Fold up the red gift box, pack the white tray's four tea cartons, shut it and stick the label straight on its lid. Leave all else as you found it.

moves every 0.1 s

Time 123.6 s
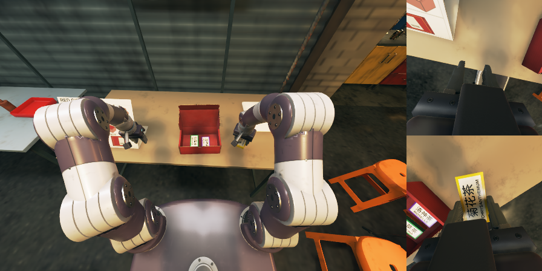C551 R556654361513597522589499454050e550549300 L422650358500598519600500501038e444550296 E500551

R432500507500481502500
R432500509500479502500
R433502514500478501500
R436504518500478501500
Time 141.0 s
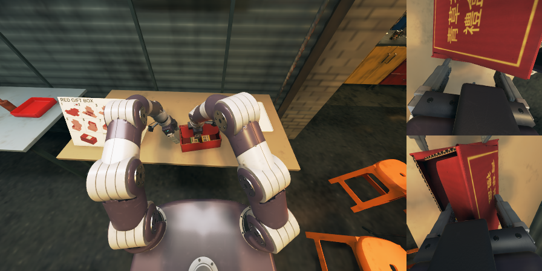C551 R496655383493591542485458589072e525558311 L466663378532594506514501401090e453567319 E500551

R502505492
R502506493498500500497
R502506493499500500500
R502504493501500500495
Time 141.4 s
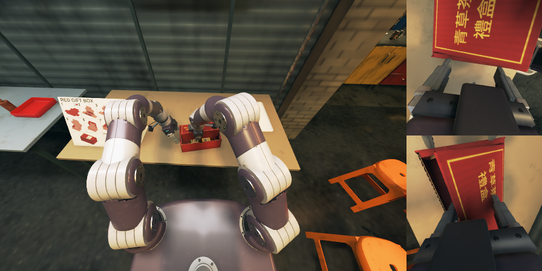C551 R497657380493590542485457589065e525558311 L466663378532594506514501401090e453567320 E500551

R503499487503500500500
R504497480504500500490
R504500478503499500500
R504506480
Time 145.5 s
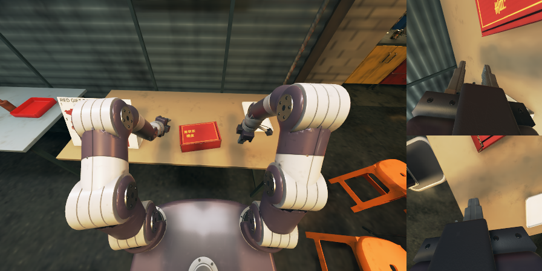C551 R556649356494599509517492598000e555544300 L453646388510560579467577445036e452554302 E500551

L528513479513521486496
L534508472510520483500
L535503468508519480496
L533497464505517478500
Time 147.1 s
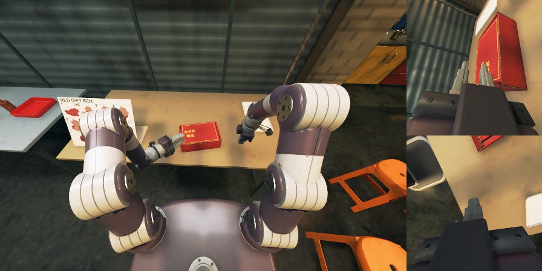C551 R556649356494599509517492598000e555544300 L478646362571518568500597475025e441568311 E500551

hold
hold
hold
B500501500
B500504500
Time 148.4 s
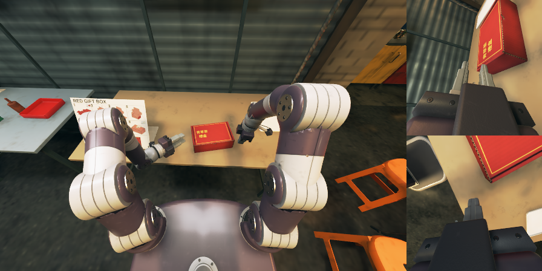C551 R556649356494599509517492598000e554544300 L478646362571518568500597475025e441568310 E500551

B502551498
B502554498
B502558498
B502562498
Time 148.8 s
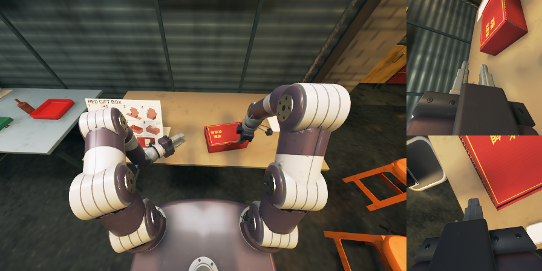C551 R556649356494599509517492598000e555544300 L478646362571518568500597475025e441568310 E500551

B502565498
B502567497
B502570497
B502571498
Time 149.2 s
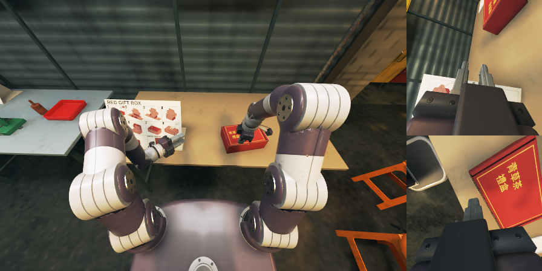C551 R556649356494599509517492598000e555544300 L478646362571518568500597475025e441568310 E500551

B502572498
B503573497
B503573497
B503575497
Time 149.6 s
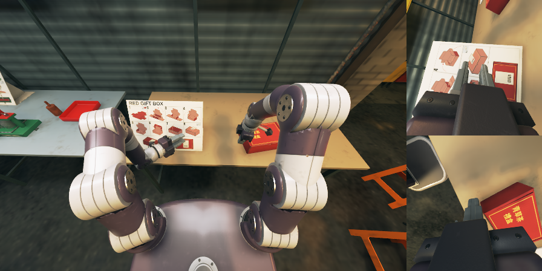C551 R556649356494599509517492598000e554544300 L478646362571518568500597475025e440568310 E500551

B502573497
B502572497
B502570498
B503569498
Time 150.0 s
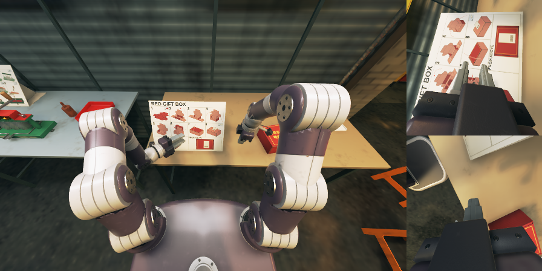C551 R556649356494599509517492598000e555544300 L478646362571518568500597475025e441568311 E500551

B503567498
B502565498
B502562498
B502558497
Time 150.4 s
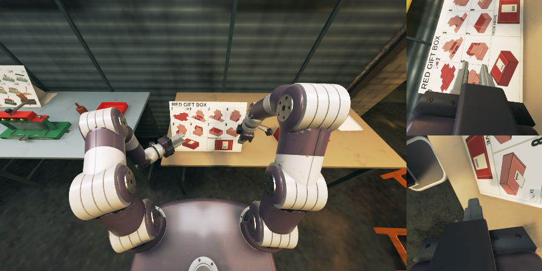C551 R556649356494599509517493598000e552544300 L479646362571518568500597475025e438568310 E500551

B502555498
B501551498
B501547498
B501543498
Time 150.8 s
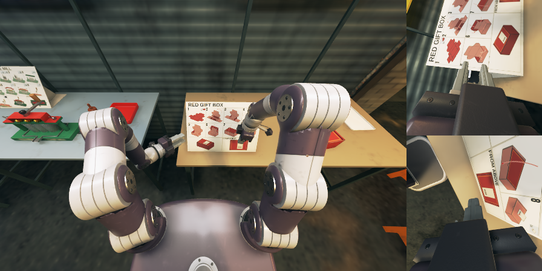C551 R556649356494599509517492598000e555544300 L478646362571518568500597475025e441568310 E500551

B502537499
B501533499
B501527499
B501522499
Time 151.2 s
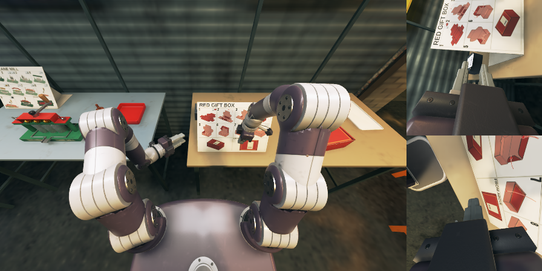C551 R556649356494599509517492598000e555544300 L479646362571518568500597475025e442568310 E500551

B501516500
B500511500
hold
hold
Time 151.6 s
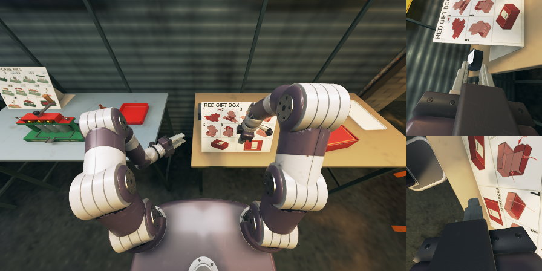C551 R556649356494599509517492598000e555544300 L479646362571518568500597475025e442568310 E500551

hold
hold
hold
L502499511
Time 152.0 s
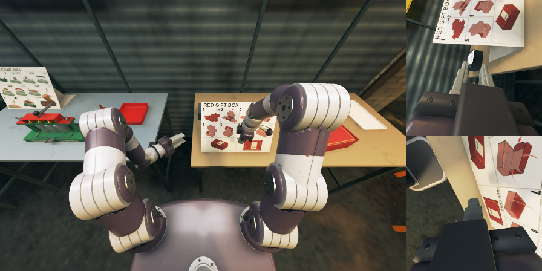C551 R556649356494599509517492598000e555544300 L478646362571518568500597475025e441568310 E500551

L506499525
L510498537
L512498544500500500500
L512498548
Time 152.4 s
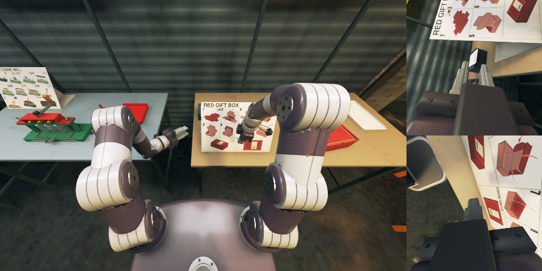C551 R556649356494599509517492598000e555544300 L481646375571518568500597475025e445570316 E500551

L511498548500500500500
L511498547500500500500
L511498546
L509498539
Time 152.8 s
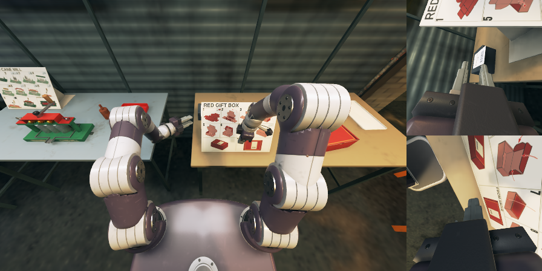C551 R556649356494599509517492598000e555544299 L487646398572517567500597475025e450577324 E500551

L507497530
L503498516
hold
L500498500
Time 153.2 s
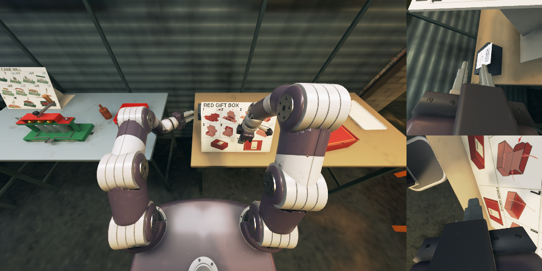C551 R556649355494599509517492598000e555544299 L489645406572518567500597475025e451579326 E500551

hold
hold
hold
L505506503502498500500
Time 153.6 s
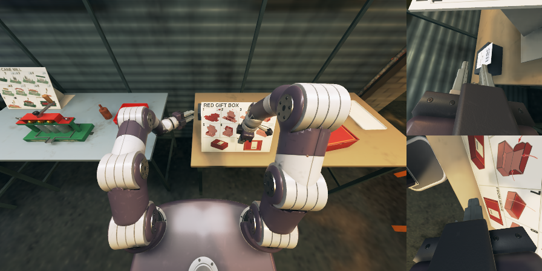C551 R556649356494599509517492598000e555544299 L489645407572518567500597475025e452579327 E500551

L510514507503496501500
L515521511504494501500
L519525514506493501500
L520526516507493501500
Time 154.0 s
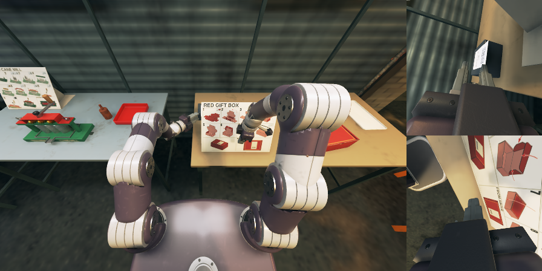C551 R556649356494599509517492598000e555544299 L496655413565513574500598482025e457589330 E500551

L519525517506494501500
L516521515505495501500
L513515512505497501500
L510508511
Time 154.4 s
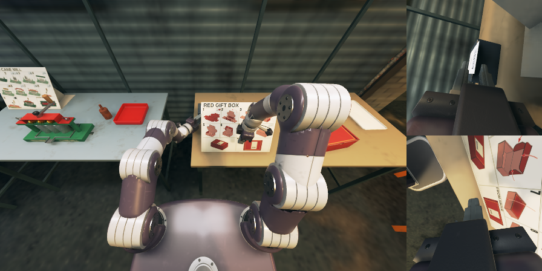C551 R556649355494599509517492598000e555544299 L503664419561508578500599490025e464602334 E500551

L509503510501499500500
L507500509
L505500506
hold
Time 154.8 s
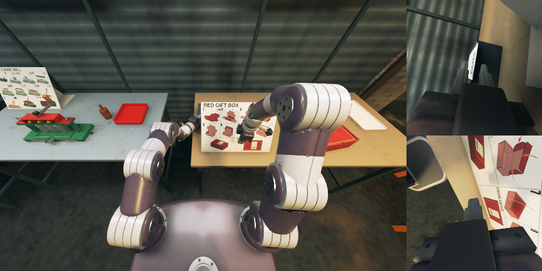C551 R556649355494599509517492598000e555544299 L506664423561508579500600490025e466605335 E500551

hold
hold
L500498499500500500497
hold
L500499500
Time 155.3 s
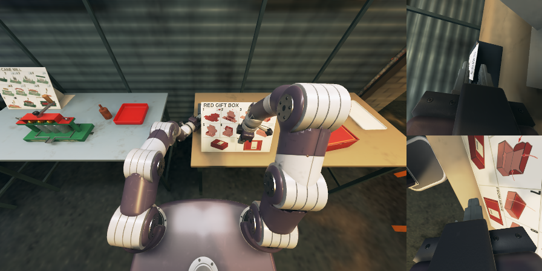C551 R556649355494599509517492598000e555544299 L506664423561508579500599490022e466605335 E500551

L500499499500500500478
hold
hold
hold
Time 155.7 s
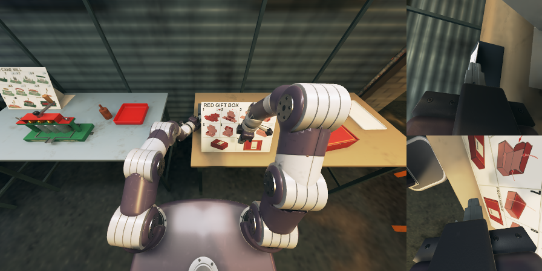C551 R556649356494599509517492598000e555544300 L506663424561507579500600491000e466605335 E500551

hold
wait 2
L499500497
L499496495497500500500
L500489492496500500500
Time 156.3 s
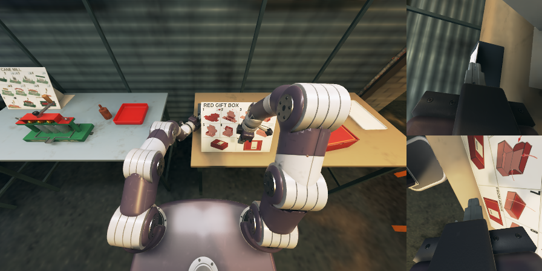C551 R556649355494599508517493598000e555544299 L506663423561508579500599489000e466604334 E500551

L499481489495500500500
L493467489493500500500
L487457489491500500500
L485450490493500500500
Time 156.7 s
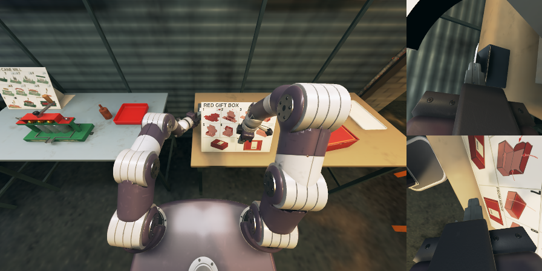C551 R556649355494599509517493598000e555544299 L503650419560516578501598479000e464587330 E500551

L485450492496500501500
L487448495
L488446497
L492446497501501500500
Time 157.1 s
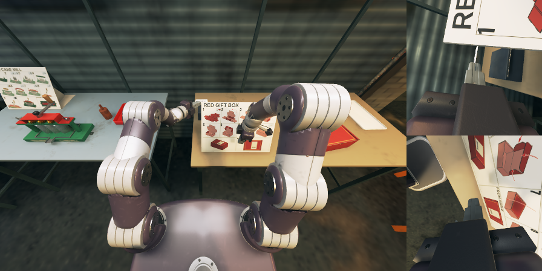C551 R556649356494599509517493598000e555544299 L498629416560519578500597476000e461569321 E500551

L495444498
L497444499502500500500
L498446499503500500500
L499453499
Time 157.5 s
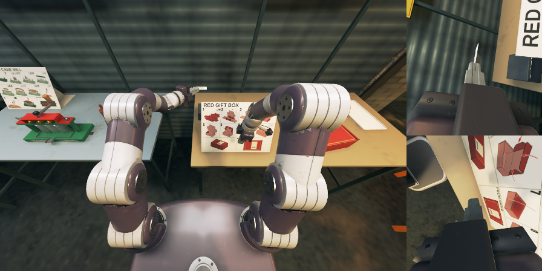C551 R556649356494599509517492598000e555544299 L496608416560517578500598478000e459557313 E500551

L500465499
L500480499501500499500
L500493499
hold
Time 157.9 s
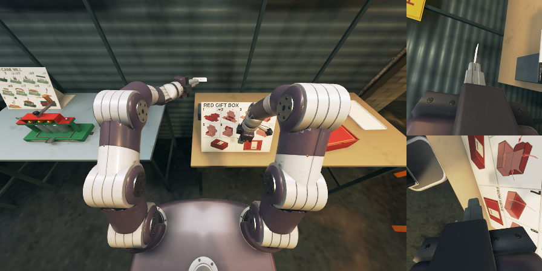C551 R556649356494599509517492598000e555544300 L496596416560516578500598480000e459554310 E500551

hold
hold
B500498500
B499493501
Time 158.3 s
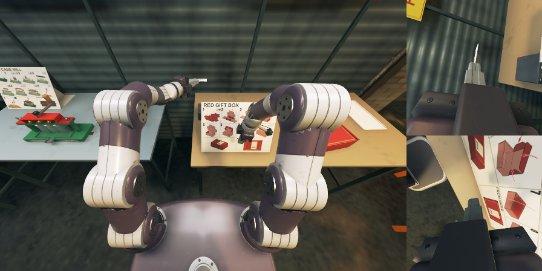C551 R556649356494599509517492598000e555544299 L496596416560516578501598480000e460554310 E500551

B498487502
B497482503
B497477503
B496472504
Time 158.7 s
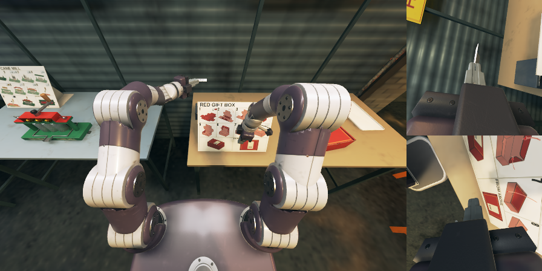C551 R556649356494599509517492598000e555544299 L496596416561516578501598480000e460554309 E500551

B495468505
B494463505
B494458505
B493454506
